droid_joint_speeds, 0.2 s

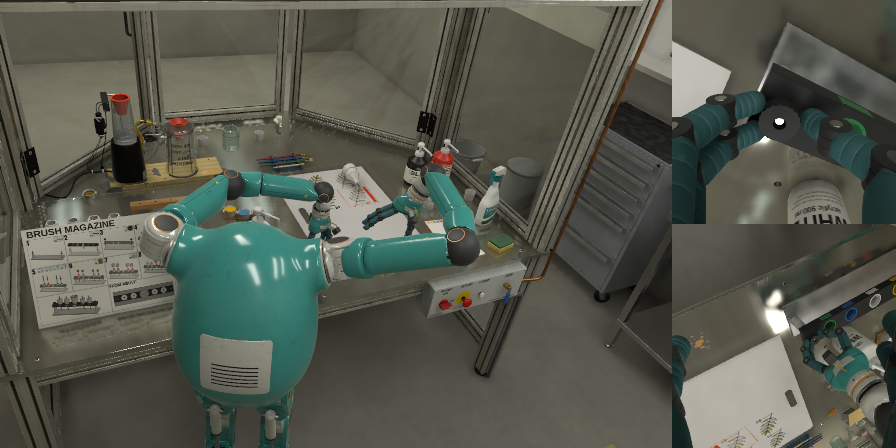R joints 74 132 -58 121 143 -83 -90, 244 -380 342, 4 41 -91, -20 90 39, 126, tips 0 -75 146, 12 74 147, -12 74 147. L joints 100 3 -79 66 -89 84 -135, 392 -174 124, 0 0 -100, -79 62 0, 23, tips 0 20 145, 12 -21 146, -12 -21 146. Torso joints 487. Base. Camera -1133 -165 1334, 81 -3 -58, 4 -99 11

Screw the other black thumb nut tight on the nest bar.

[0.00, 0.00, 0.00, 0.00, 0.00, 0.00, 0.00, 0.00, 0.000, 0.000, 0.000, 0.000, 0.000, 0.000, 0.000, 0.000, 0.000, -0.06, -0.02, 0.09, -0.02, -0.10, 0.07, 2.08, 0.78, 0.000, 0.006, 0.000, 0.000, -0.006, 0.000, 0.000, 0.000, 0.000, 0.000, 0.000, 0.000, 0.00]
